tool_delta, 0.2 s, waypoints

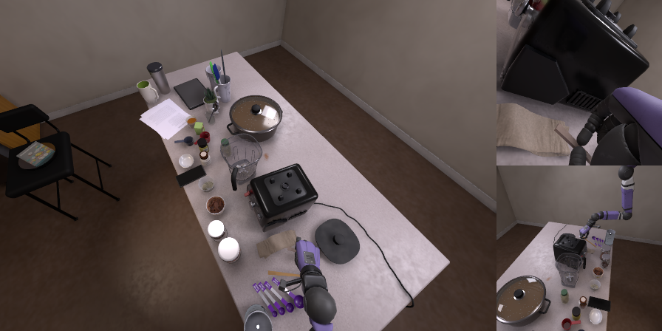R 185 766 75, 1 99 14, 15 -14 98, 0, tips 18 38 104, 19 56 104, 7 32 73, -8 29 66, -17 31 58. Base. Camera 841, 0 86 51, 100 0 0

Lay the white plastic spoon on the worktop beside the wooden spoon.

R506476533509499497501t500502499i501495496m500500500r500500499l501500501 B500500500
